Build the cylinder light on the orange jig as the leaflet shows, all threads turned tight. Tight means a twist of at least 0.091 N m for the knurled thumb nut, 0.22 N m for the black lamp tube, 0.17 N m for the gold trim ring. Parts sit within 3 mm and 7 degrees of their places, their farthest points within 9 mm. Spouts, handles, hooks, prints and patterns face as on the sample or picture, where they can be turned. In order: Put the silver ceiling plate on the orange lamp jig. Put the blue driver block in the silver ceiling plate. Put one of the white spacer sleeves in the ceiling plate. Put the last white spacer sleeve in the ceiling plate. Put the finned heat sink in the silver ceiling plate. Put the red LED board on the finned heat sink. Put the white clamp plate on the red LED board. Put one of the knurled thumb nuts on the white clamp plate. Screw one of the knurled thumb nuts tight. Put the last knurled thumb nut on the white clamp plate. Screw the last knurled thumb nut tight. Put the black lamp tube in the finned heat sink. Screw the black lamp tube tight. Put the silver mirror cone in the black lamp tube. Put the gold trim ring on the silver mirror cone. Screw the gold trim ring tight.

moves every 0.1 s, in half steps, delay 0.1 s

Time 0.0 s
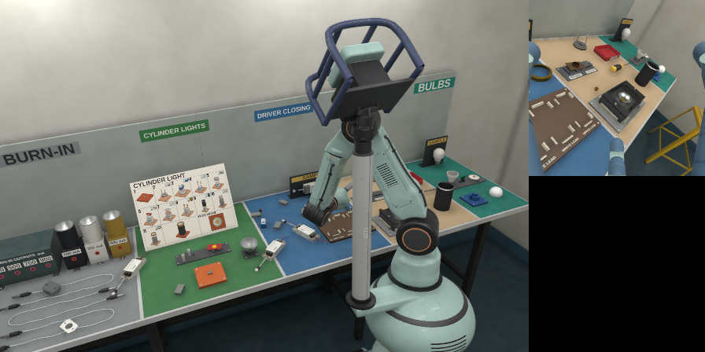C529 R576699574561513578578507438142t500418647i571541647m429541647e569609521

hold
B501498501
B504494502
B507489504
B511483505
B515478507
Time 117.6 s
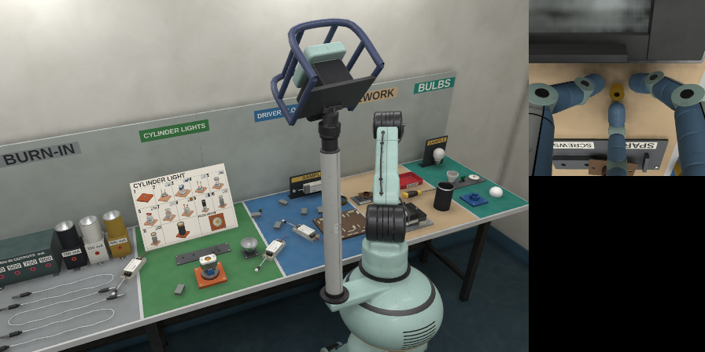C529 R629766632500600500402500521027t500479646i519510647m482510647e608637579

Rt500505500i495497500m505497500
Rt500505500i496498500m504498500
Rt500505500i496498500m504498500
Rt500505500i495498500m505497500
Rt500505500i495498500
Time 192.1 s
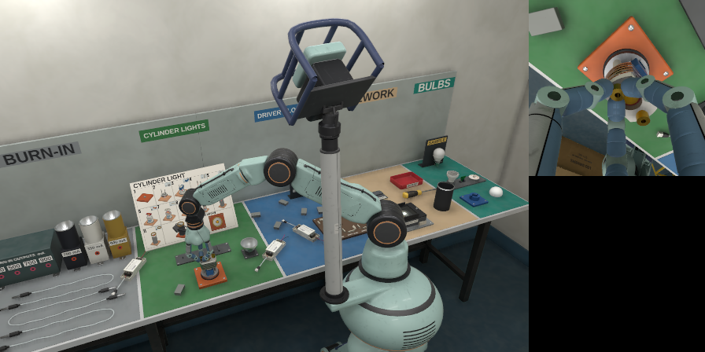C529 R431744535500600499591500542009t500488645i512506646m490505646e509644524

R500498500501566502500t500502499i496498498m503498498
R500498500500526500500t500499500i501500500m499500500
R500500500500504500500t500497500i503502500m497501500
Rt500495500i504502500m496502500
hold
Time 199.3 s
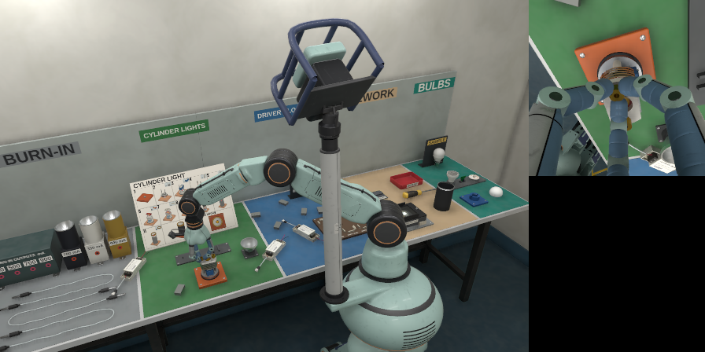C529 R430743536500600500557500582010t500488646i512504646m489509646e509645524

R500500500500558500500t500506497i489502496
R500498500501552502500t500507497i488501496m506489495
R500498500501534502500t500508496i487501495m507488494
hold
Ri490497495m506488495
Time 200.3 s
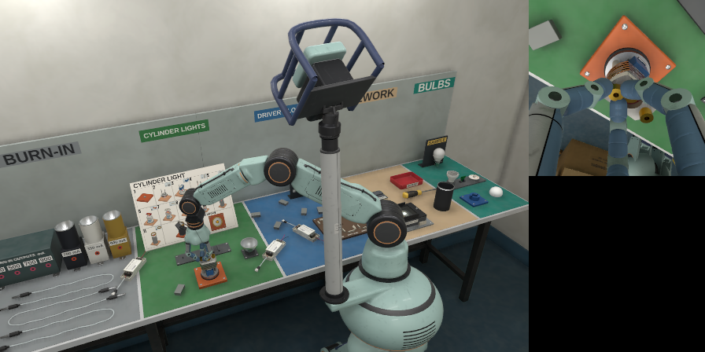C529 R431744536500600500592500540010t500486646i510507646m490508646e509644524

R499498498500544500500t500511495i489495494m506487494
R500498500500544500500t500512494i486494492m509487492
R501500502500540500500t500508496i488495494m509494495
R501500502500524500500t500503499i496499498m503499499
Rt500499500i500502500m499502500
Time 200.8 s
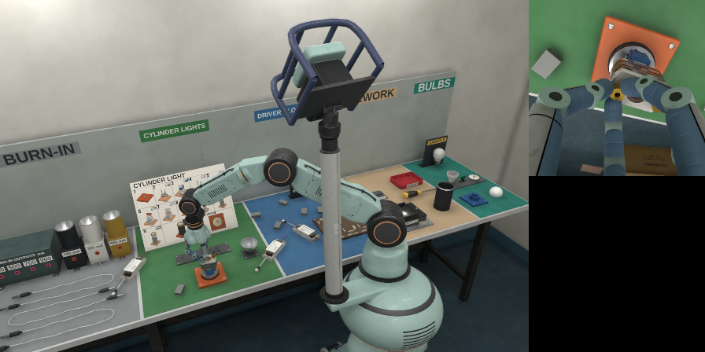C529 R430743536500600500600500506010t500487646i512506646m487504646e509644524

R500500500t500496500i502503500m498502500
Rt500495500i504504500m496502500
Rt500493500i506504500m495504500
Rt500495500i504502500m497504500
hold
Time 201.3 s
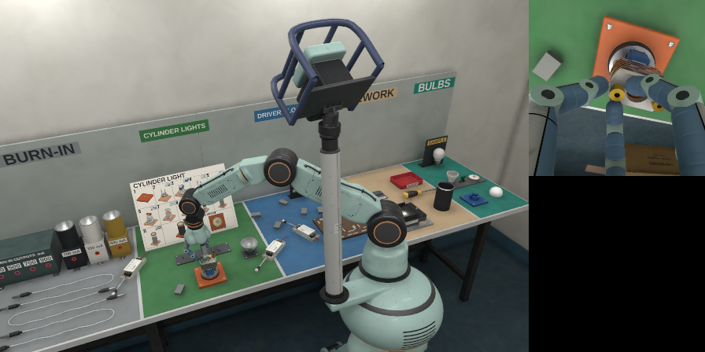C529 R430743536500600500600500506023t500480646i517510646m482508646e509644524

Rm500502501
hold
hold
R508480503
R519460506
R547456516498496501500
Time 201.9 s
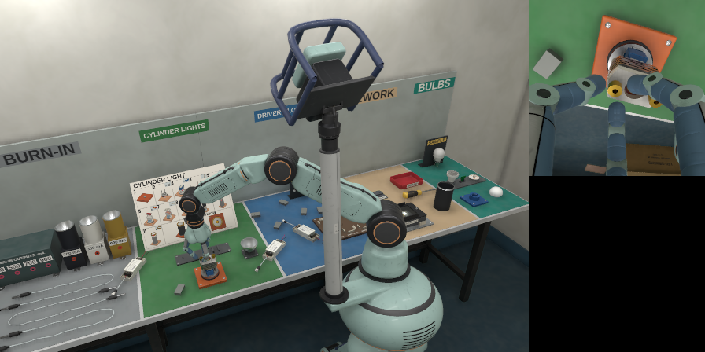C529 R432739536500600500600500506025t500479646i517510646m482510647e511641525

R577464528500492500500t500494500i506503500m495503500
R594472535499488498500t500482500i516509500m484509500
R599480535499484498500t500471500i526515500m474515500
R601486536499478498500t500474500i524514500m476514500
R601486536500474500500
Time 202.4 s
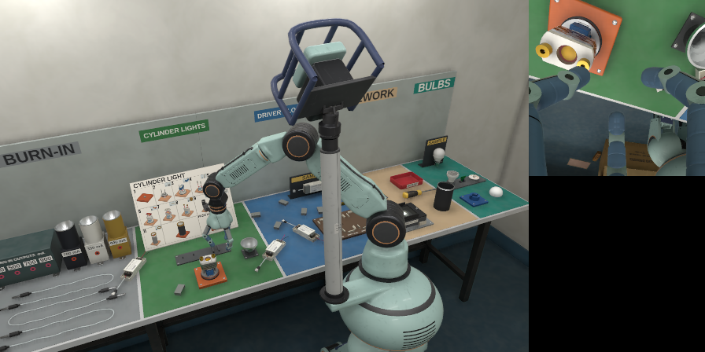C529 R457732545499600499598501519075t500453647i538522647m461522647e529621529

R601488536502470499500
R601490536501468497500
R601490536499466498500
R602490537499466498500
R602492537501466497500
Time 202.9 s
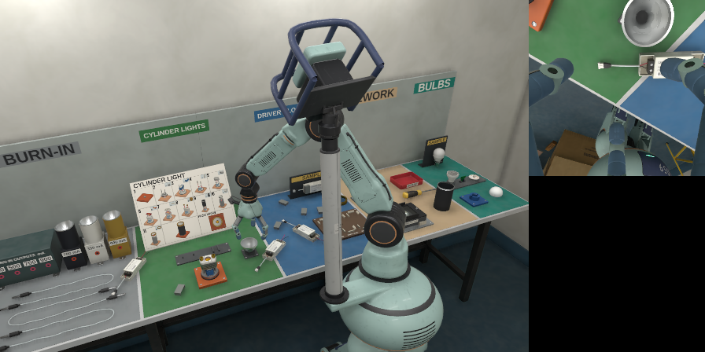C529 R485729555499600499588501548090t500447646i546526646m454526647e548609532

R601494536501466497500
R600494536501466497500
R601494536501466497500
R601494536500466500500
R601494536500466500500
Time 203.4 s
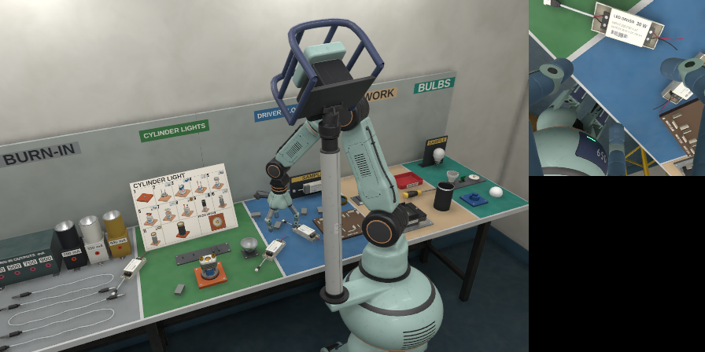C529 R513727565499600499568501573090t500447646i546526646m454526647e564602531

R601494536501466497500
R601496536501466497500
R600496536501466497500
R603496539501464497500
R602496537501464497500
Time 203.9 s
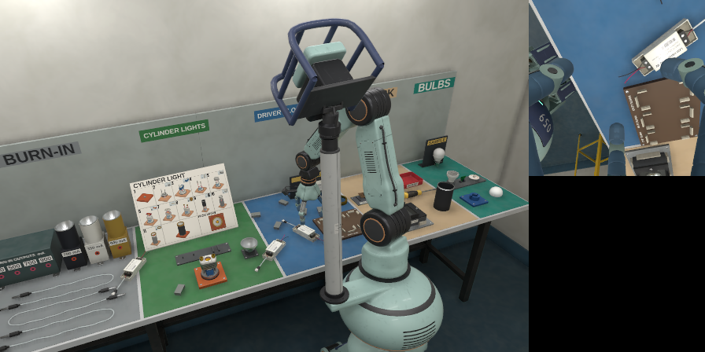C529 R541726575499600500541501591090t500447646i546526646m454526647e577599528

R601498536501466497500
R600498536501466497500
R601498538499466498500
R601498538499466498500
R603498539501466497500
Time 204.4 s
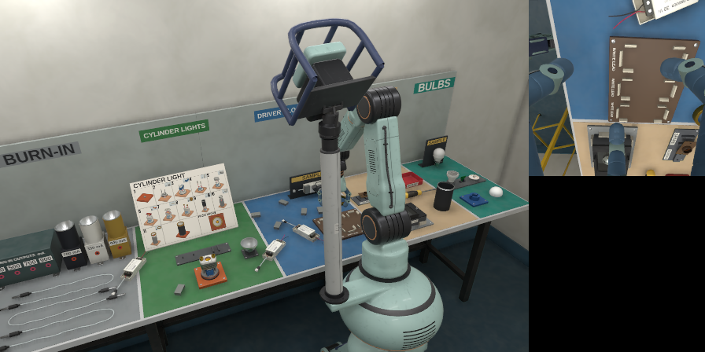C529 R569725585499600499510501600090t500447646i546526646m454526647e583598528

R602498537501466497500
R601498538501466497500
R602500540501466497500
R602500540501466497500
R601500538501466497500
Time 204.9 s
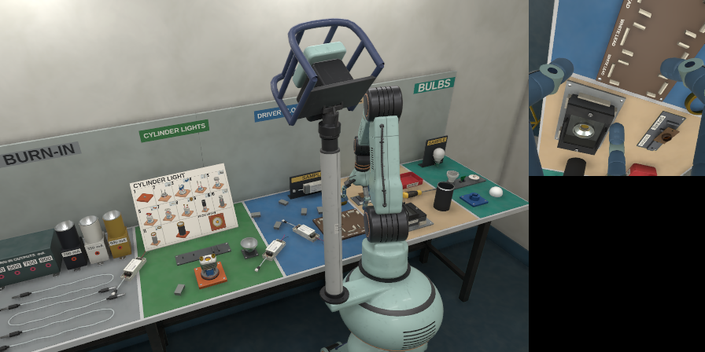C529 R597725595499600500477500597090t500447646i546526646m454526647e588600534

R603500539499466498500
R603500539499466498500
R603502539501466497500
R602502540501466497500
R602502540501466497500
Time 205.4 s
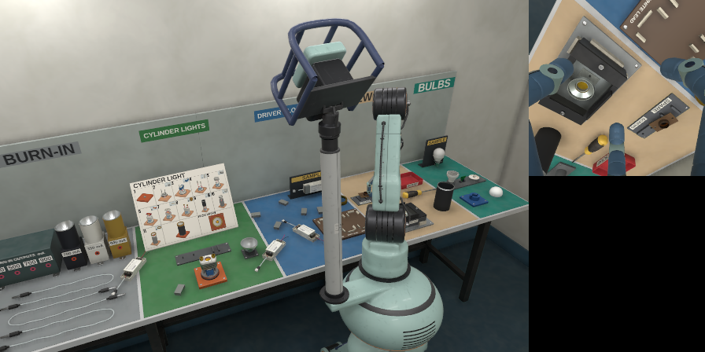C529 R625725605499600500447500585090t500447646i546526646m454526647e598605545

R601502538501466497500
R601502538499466498500
R603504539499466498500
R603504539502466499500
R603504539502466499500
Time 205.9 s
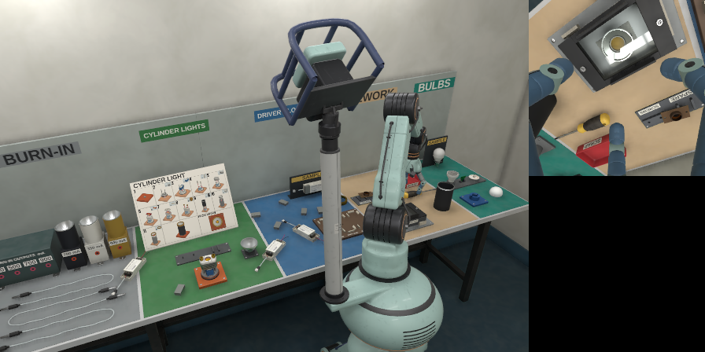C529 R653726615499600500423500564090t500447646i546526646m454526647e612614556

R602504537501466497500
R602506537499466498500
R601506538500466500500
R601510538502466499500
R601510536501466497500
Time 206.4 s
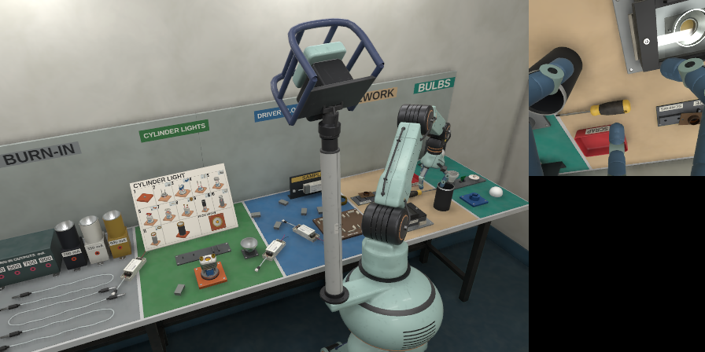C529 R681727625499600500407499536090t500447646i546526646m454526647e629630565

R593512533501470497500
R581514530502472499500
R567518526502476499500
R550518519502482499500
R528512510
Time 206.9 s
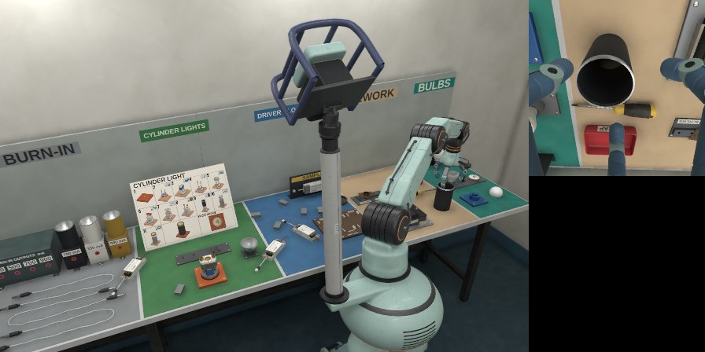C529 R702732633499600500401499512090t500447646i546526646m454526647e643651570

hold
hold
hold
R494510510
R490520516
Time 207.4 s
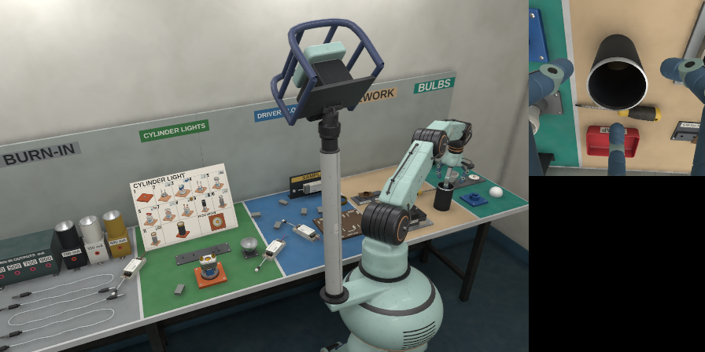C529 R702733634500600500401500511090t500447646i546526646m454526647e644653571

R493526513499498498500
R498530505
R500534500500500500500
R500534500
R500530500
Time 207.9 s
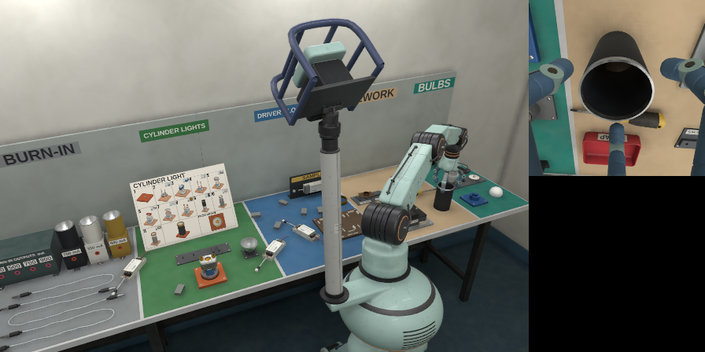C529 R701741635500600500401500510090t500447646i546526646m454526647e644657573

R500522500
R500510500
hold
hold
Rt500505500i495497500m504498500
hold
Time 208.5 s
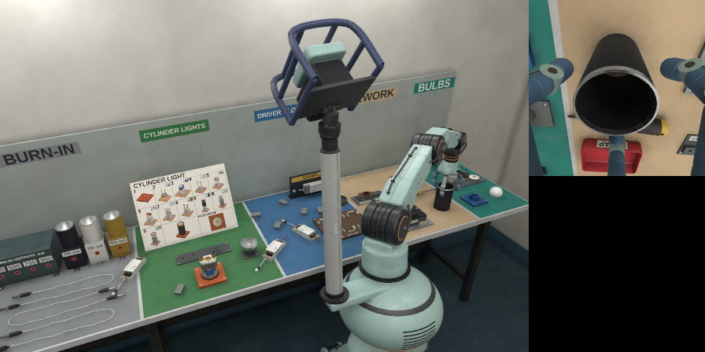C529 R701744635500600500401500510089t500448647i545526646m455526647e644658573

Rt500505500m504498500
Rt500505500i496498500m504498500
Rt500505500i496498500m504498500
Rt500505500i496498500m504497500
Rt500505500i496497500m504497500
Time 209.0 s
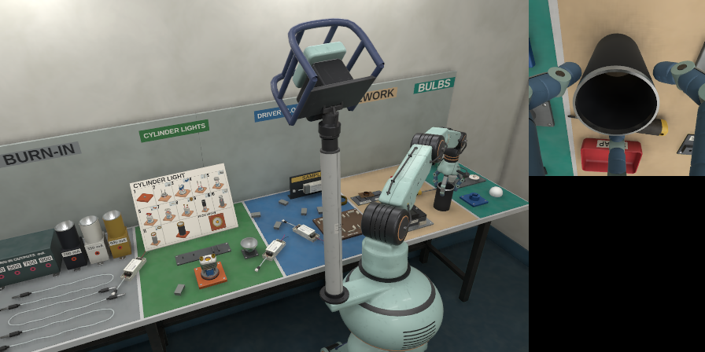C529 R701744635500600500401500510074t500456647i539522646m461523647e644658573

Rt500505500i496497500m504497500
Rt500499500i496497500m505498500
Rt500501500i499499500m501500500
Rt500508498i491495498m509495498
Rt500515497i483491496m516491496
Rt500519495i478487493m522487493
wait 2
R499488498
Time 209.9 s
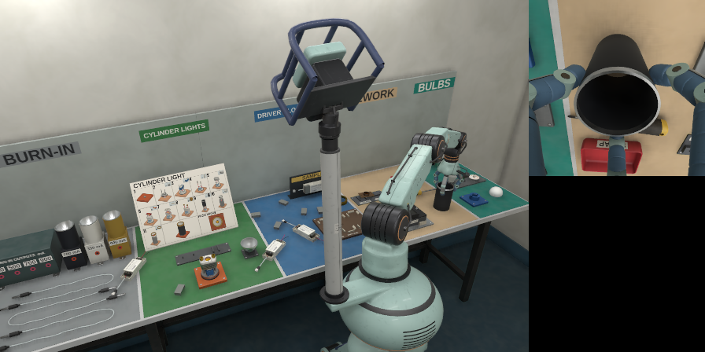C529 R701744635500600500401500510066t500460646i536521646m464521647e645658573

R495478498
R478468493500498500500
R460464484500496500500
R441462477500494500500
R425464471500490500500
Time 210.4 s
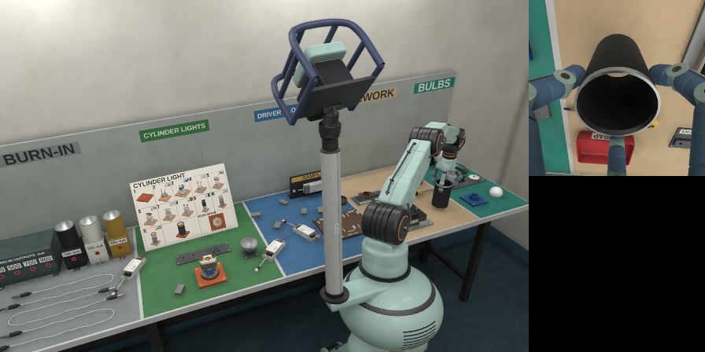C529 R695737633500600500400500508066t500460646i536521646m464521647e638645571

R411464467498486501500
R403466464498480501500
R400470464498474501500
R398470463498470501500
R399474462499468503500
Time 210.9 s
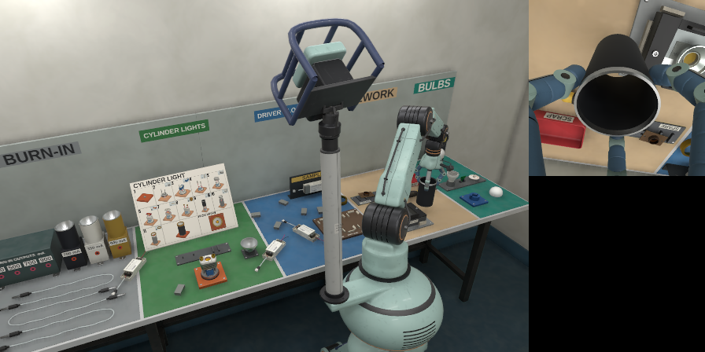C529 R670728624501600500400501490066t500460646i536521646m464521647e621622562

R397476461499466503500
R398476463498466501500
R400478464498466501500
R399480462498466501500
R399482462499466503500
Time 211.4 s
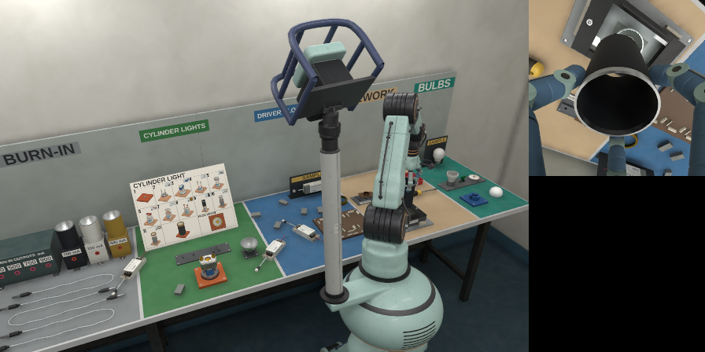C529 R642722614501600500409501460066t500460646i536521646m464521647e604608550

R397482461499466503500
R398482463498466501500
R398484463498466501500
R398486463499468503500
R400486464499468503500
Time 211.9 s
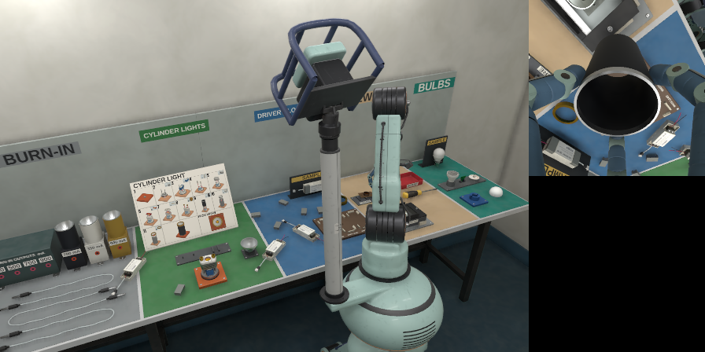C529 R614718603501600500426501433066t500460646i536521646m464521647e591600536

R398486463498466501500
R398488463498466501500
R396488464499466503500
R396488464499466503500
R396490464499466503500
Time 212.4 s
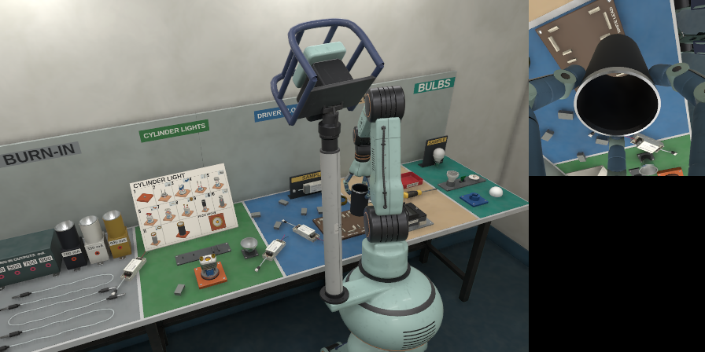C529 R586714593501600500451500413066t500460646i536521646m464521647e585597523

R396490464499466503500
R396490464499466503500
R396492464499466503500
R396492464499466503500
R394492465499466503500
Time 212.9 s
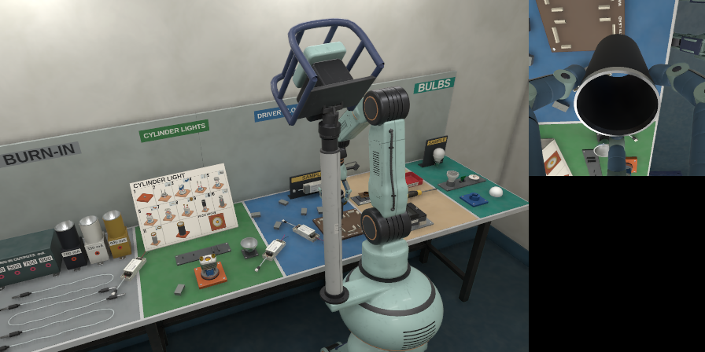C529 R558712582500600500482500402066t500460646i536521646m464521647e584596518

R393494463499466503500
R393494463498466501500
R395494466498468501500
R394496465499466503500
R393496463499466503500i480486493m521487493
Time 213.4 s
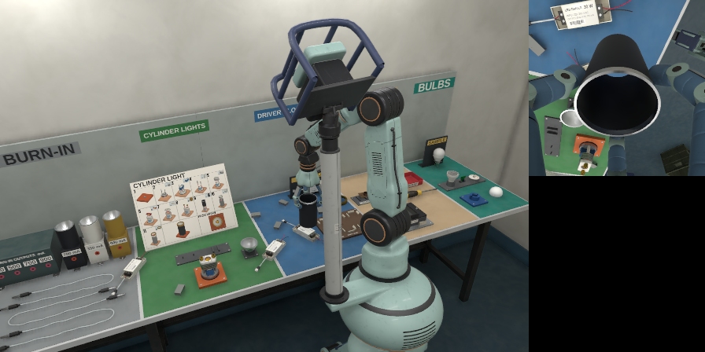C529 R530711571501600500514500401066t500460646i536521646m464521647e579597522

R393496463499466503500
R391498464499466503500
R392498465499466503500
R394500465498468501500
R394500465498468501500
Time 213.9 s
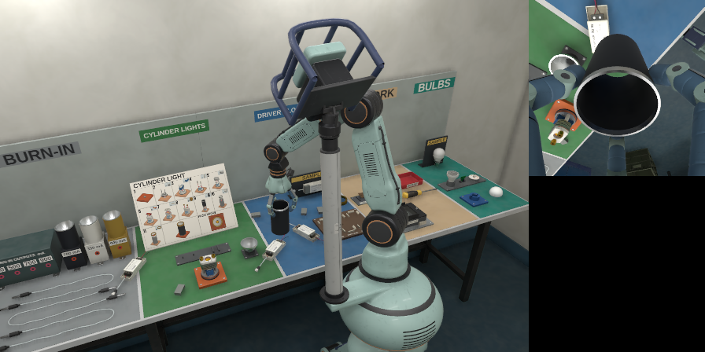C529 R501710561500600500545500411066t500459646i536520646m464520646e564601527

R394500465499466503500
R393502463499466503500
R396504464498468501500
R393504463499466503500
R393504463501466502500
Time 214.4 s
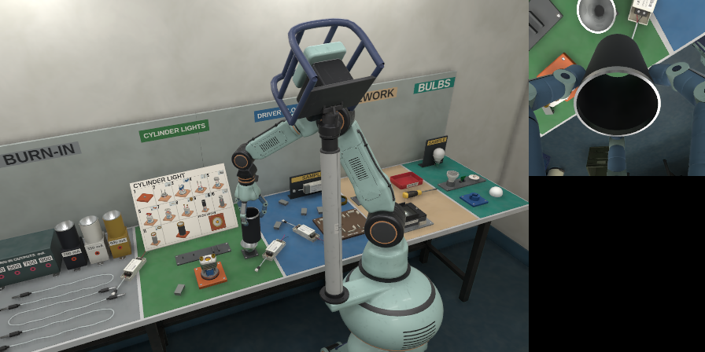C529 R472711550500600499571499430066t500459646i536520646m464520646e545609528

R398506463501466502500
R398508463499468503500
R404512466499470503500
R417514471501472502500
R433516474501476502500
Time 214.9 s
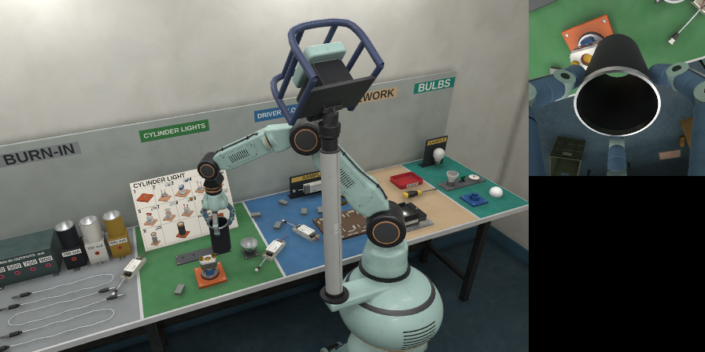C529 R445713540500600499589500454066t500459646i536520646m465520646e525624525

R450518481498482501500
R473512491498490501500
hold
hold
Rt500517496i479487493m520486493
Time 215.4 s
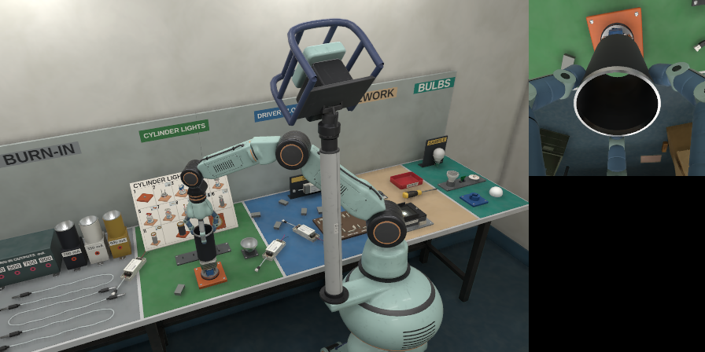C529 R436717537500600499594500465066t500459646i536520646m465520646e519629524

R500500500
R498502501503500501500
R500506500
R499510498
R500514500
